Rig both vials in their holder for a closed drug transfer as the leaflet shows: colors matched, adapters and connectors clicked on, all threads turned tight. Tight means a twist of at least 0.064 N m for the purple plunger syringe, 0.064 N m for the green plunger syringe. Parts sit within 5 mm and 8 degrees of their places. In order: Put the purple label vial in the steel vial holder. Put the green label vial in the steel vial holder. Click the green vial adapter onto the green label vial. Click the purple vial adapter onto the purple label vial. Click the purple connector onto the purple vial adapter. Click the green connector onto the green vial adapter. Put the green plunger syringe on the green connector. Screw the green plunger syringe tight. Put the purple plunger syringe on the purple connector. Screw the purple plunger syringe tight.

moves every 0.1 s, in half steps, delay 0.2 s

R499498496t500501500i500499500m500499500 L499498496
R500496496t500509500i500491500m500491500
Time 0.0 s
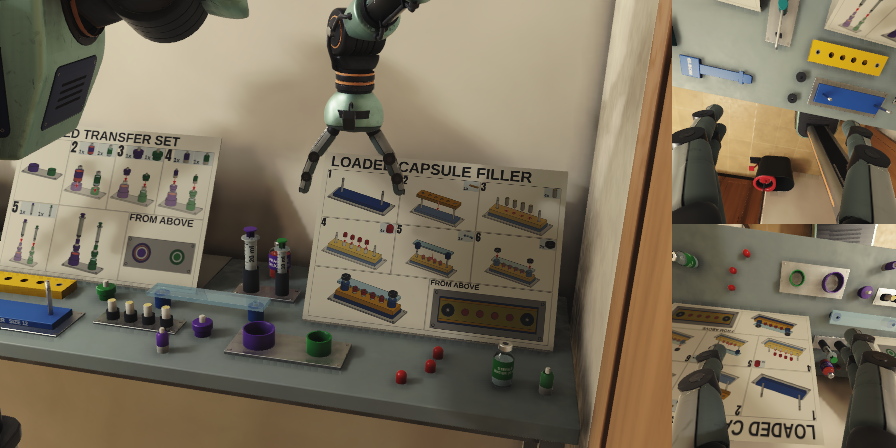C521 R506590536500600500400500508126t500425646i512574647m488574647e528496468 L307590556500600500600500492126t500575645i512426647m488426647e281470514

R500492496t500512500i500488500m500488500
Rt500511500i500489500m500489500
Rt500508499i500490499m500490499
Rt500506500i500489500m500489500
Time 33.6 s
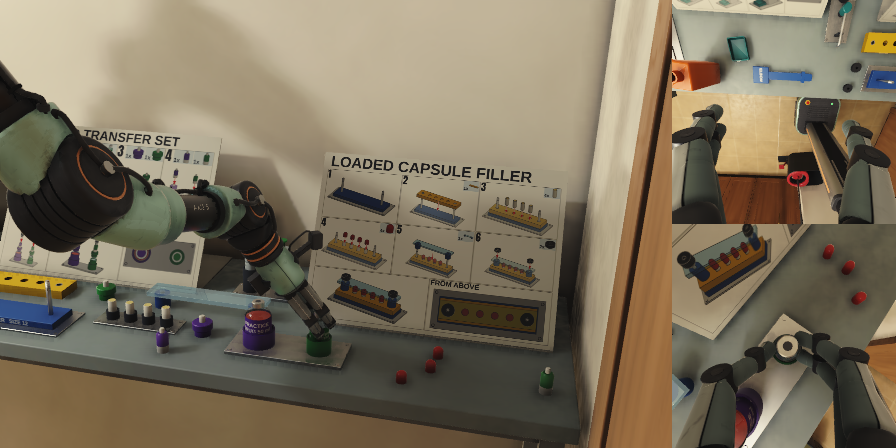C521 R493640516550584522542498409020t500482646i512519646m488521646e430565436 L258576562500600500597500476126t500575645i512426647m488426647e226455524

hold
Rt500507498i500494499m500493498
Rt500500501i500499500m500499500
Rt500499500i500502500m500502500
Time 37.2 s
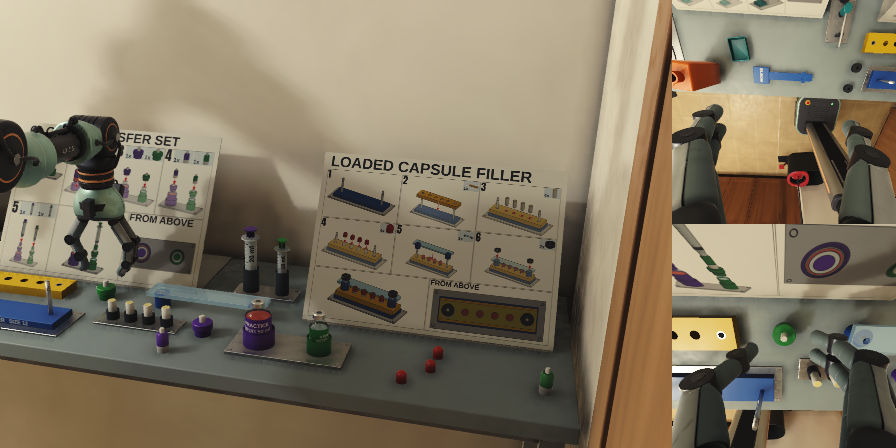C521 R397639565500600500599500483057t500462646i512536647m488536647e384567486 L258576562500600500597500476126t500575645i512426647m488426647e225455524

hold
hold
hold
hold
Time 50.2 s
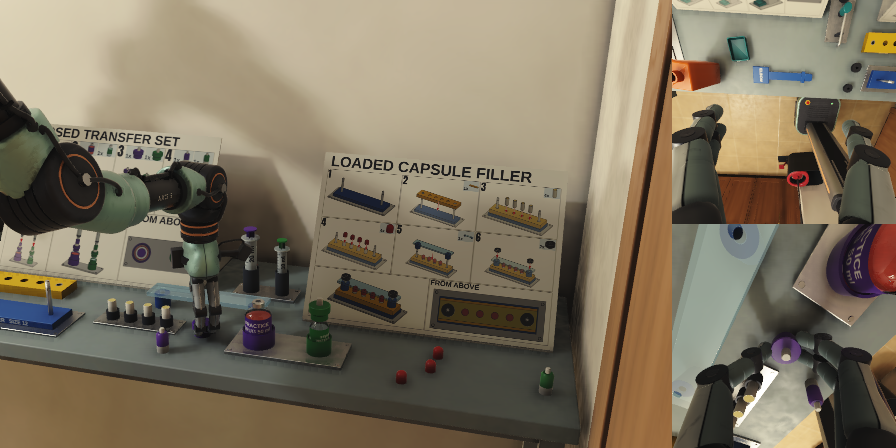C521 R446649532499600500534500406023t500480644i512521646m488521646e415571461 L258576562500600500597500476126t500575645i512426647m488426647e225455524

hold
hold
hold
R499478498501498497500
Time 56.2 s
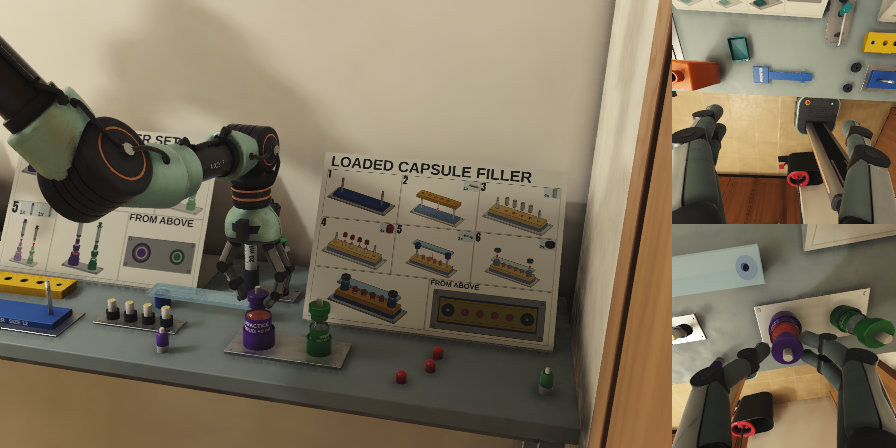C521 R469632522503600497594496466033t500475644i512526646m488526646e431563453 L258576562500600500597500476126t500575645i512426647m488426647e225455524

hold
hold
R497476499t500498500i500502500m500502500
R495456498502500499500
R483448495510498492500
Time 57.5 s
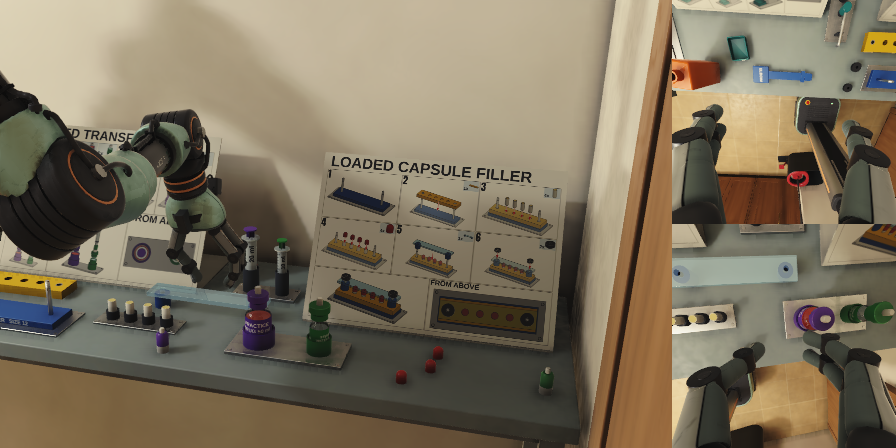C521 R450623519519596519595487472041t500470645i512528646m488529646e427565429 L258576561500600500597500476126t500575645i512426647m488426647e226455524

R447544494475492520500
R460532496481494518500
R470522494486494514500
R483510495
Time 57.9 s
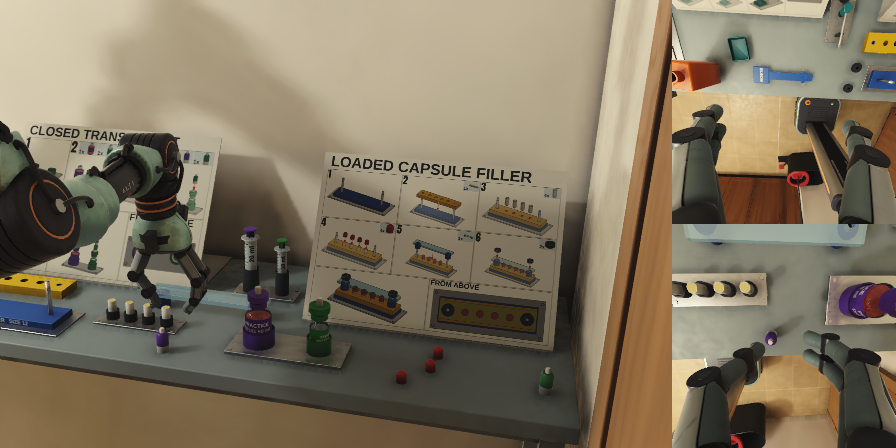C521 R436634517506600506598495480041t500470645i512528646m488529646e415573436 L258576562500600500597500476126t500575645i512426647m488426647e226455524

hold
hold
hold
hold
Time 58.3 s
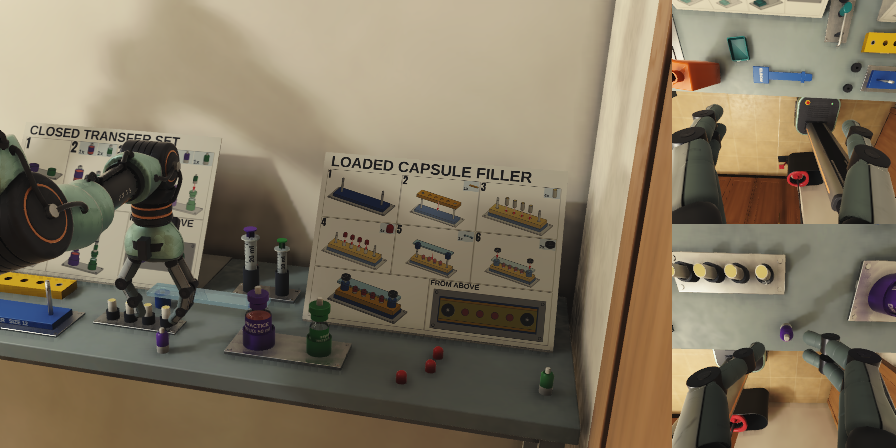C521 R432637517500600500599500483041t500470645i512528646m488529646e412575439 L258576562500600500597500476126t500575645i512426647m488426647e225455524

hold
R502500499
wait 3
R501516497t500505500i500496500m500495500
R501534497
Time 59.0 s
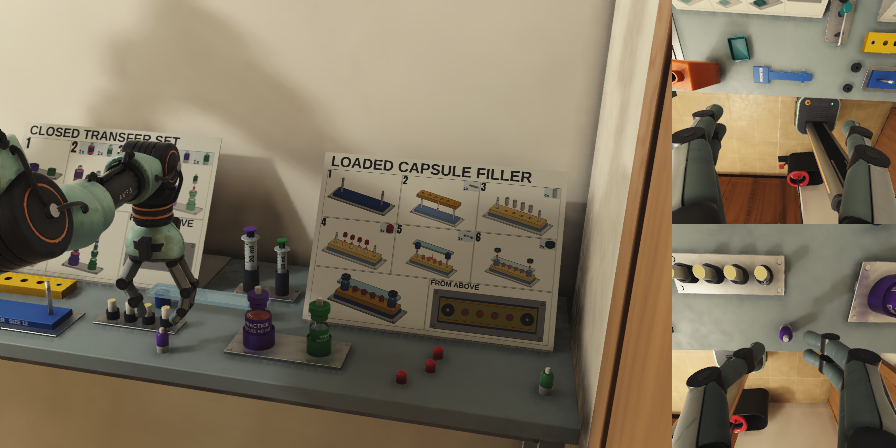C521 R432637517500600500599500483041t500470645i512528646m488529646e412575440 L258576562500600500597500476126t500575645i512426647m488426647e226455524

R499542498t500505500i500496500
R499538498500500500500t500505500i500496500m500495500
R499530498t500505500i500496500m500495500
R501520497t500505500i500496500
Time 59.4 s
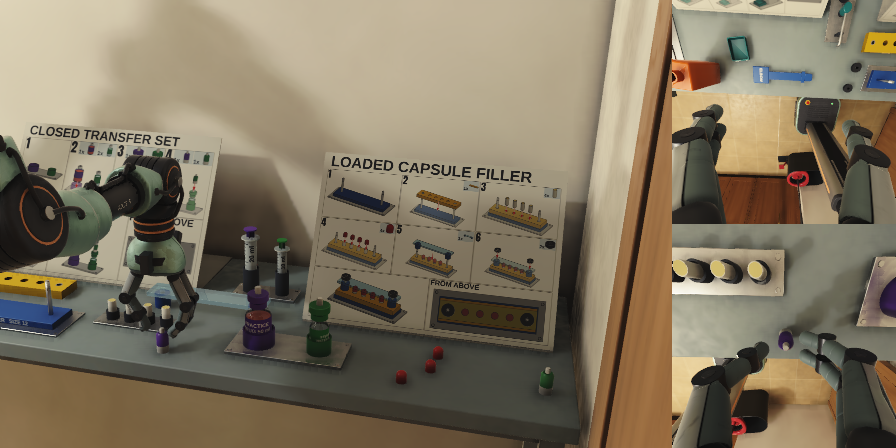C521 R432644517500600500599500483032t500475645i512525646m488524646e411575441 L258576562500600500597500476126t500575645i512426647m488426647e226455524

R501510497t500505500i500496500m500495500
Rt500505500i500496500m500495500
R499500498t500505500i500496500
Rt500505500i500496500m500495500
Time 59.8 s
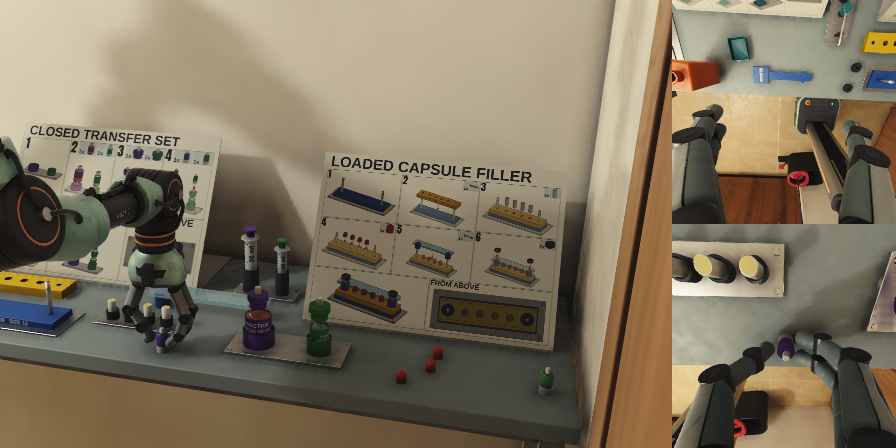C521 R432648517500600500599500483020t500481645i512520646m488519646e409576442 L258576562500600500597500476126t500575645i512426647m488426647e226455524

Rt500504500i500496500m500495500
Rt500505500i500496500m500495500
Rt500499500i500496501m500501500
Rt500501499i500501500m500498499
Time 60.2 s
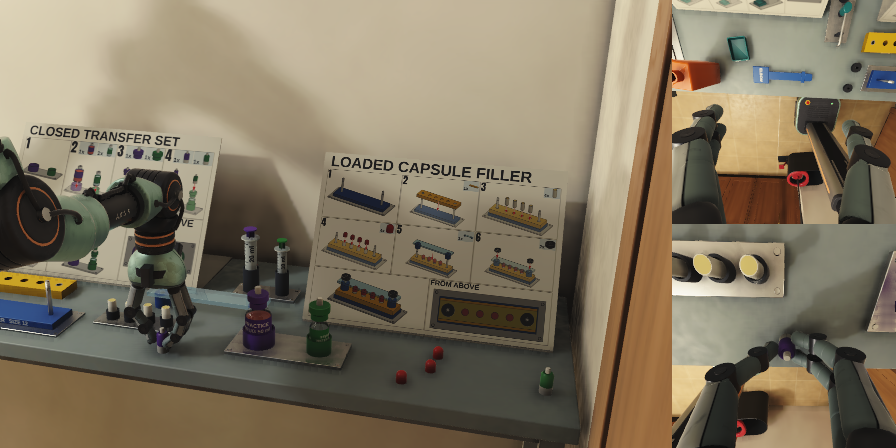C521 R432648517500600500599500483011t500486646i512515646m488514647e409576442 L258576562500600500597500476126t500575645i512426647m488426647e226455524

R501496497t500513494i500492497m500489496
R501480497t500523489i500486493m500482493
R505460496504500499500t500523489i500484493m500481492
R518454496513500489500t500521489i500484493
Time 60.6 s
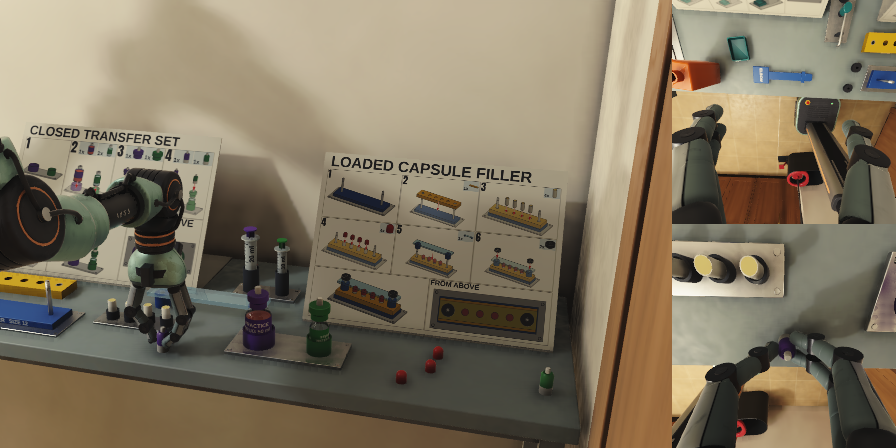C521 R432648517500600500599500483008t500488645i512514646m488513647e409576442 L258576562500600500597500476126t500575645i512426647m488426647e226455524

R533454496521500482500
R552448496526500478500
R565438497526500478500
R577432501518500485500
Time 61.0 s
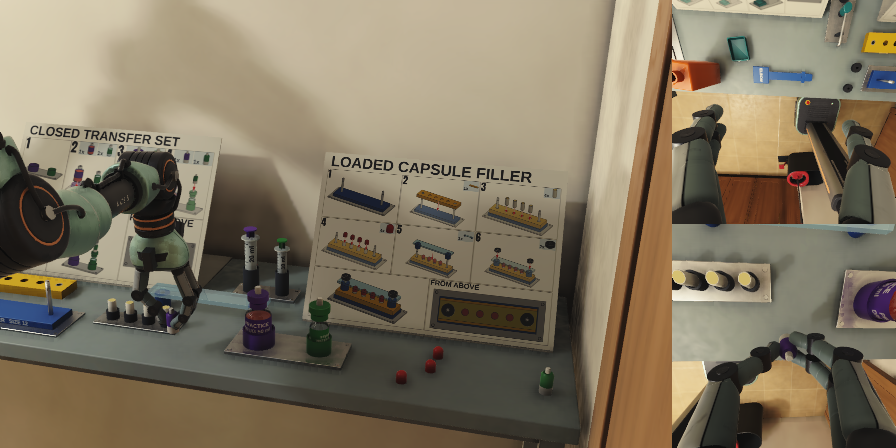C521 R437638517509599510598493483007t500489645i512514646m488513647e413574435 L258576562500600500597500476126t500575645i512426647m488426647e226455524

R583428506508500493500
R584432507495500504500
R580438509483500513500
R572450510477500519500
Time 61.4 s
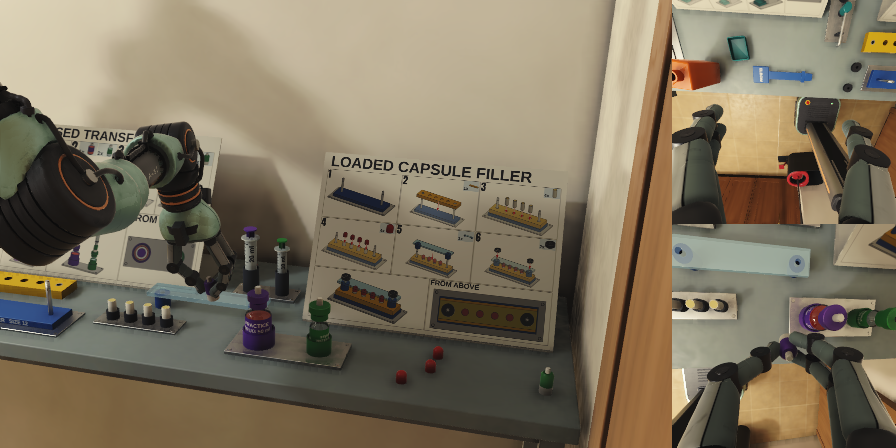C521 R453624518518596520597486482007t500489645i512514646m488513647e428565427 L258576561500600500597500476126t500575645i512426647m488426647e226455524

R554466508476500522500
R541478506479500518500
R527488503486500514500
R513494500492500507500
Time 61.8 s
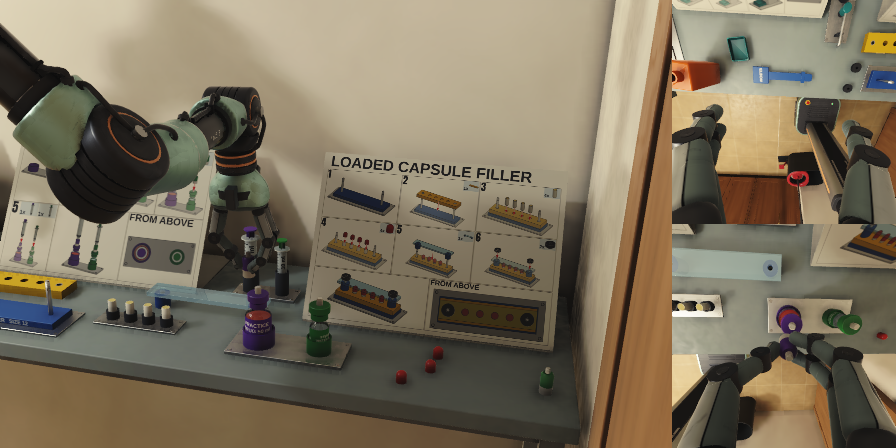C521 R467616520504600505598497483007t500489645i512514646m488513647e439557439 L258576562500600500597500476126t500575645i512426647m488426647e226455524

hold
hold
hold
hold
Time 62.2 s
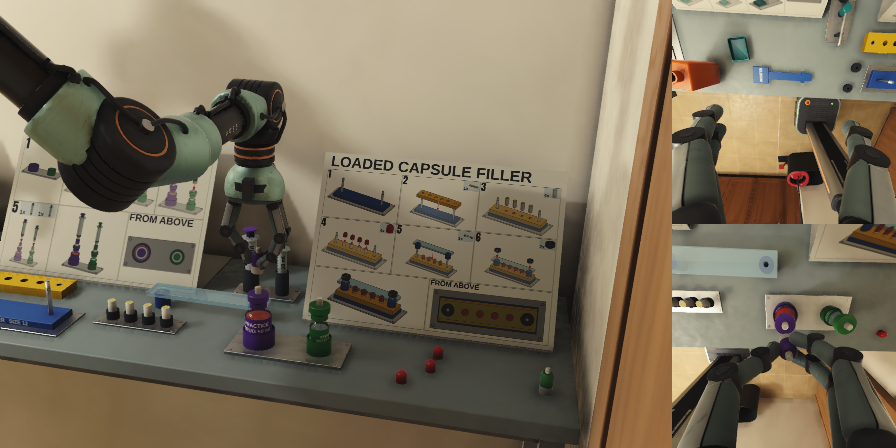C521 R469615520499600500599501483007t500489645i512514646m488513647e440557446 L258576562500600500597500476126t500575645i512426647m488426647e225455524

hold
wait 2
R497498497
hold
hold
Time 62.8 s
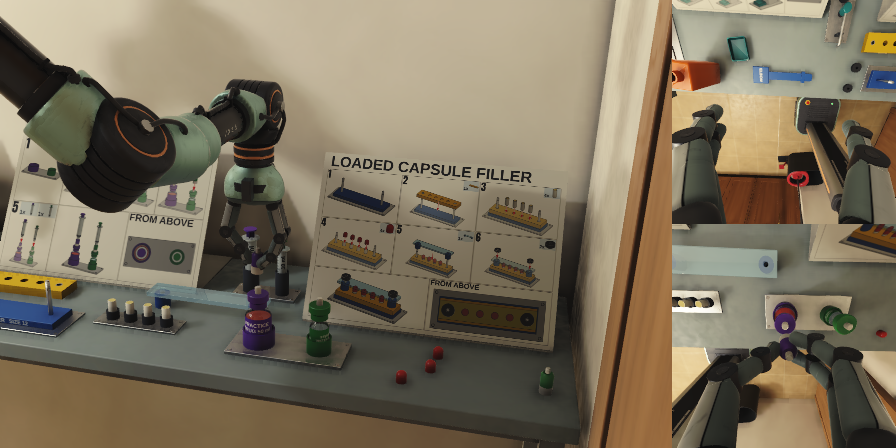C521 R469615520500600500599500483007t500489645i512514646m488513647e439557446 L258576562500600500597500476126t500575645i512426647m488426647e225455524

hold
R499506503500500496500
R499516509499500492500
R497520510499500492500t500519490i500483492
R497520510497500492500
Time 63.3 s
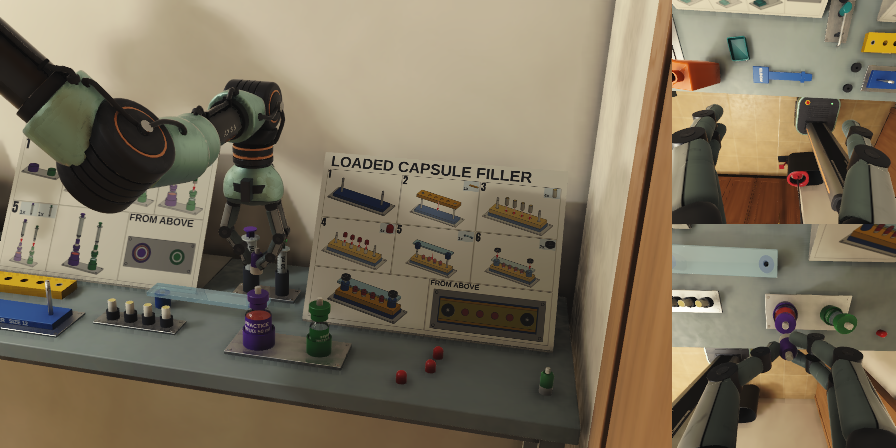C521 R469615520501600500599499483007t500489645i512514646m488513647e439557446 L258576562500600500597500476126t500575645i512426647m488426647e225455524

R498518505
R498518501
R499516496
R499518496
